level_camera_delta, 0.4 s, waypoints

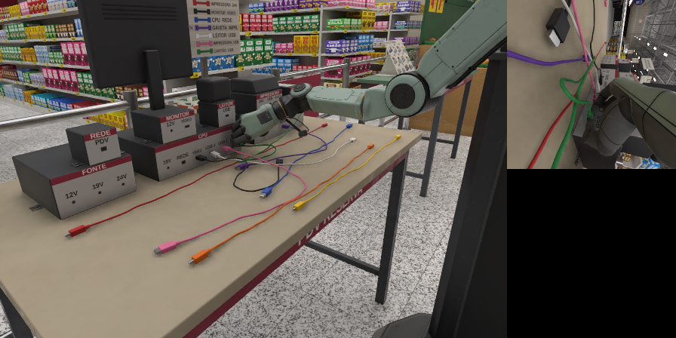R -65 331 1055, -64 60 47, -63 -6 -78, 3, tips 22 39 129, 25 70 132, 8 54 76, -14 52 67. Base. Camera 365, -1 37 93, 100 3 0

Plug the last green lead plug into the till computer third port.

R494499506500500500497t503523487i504478486m500500499r500501500 B500500500
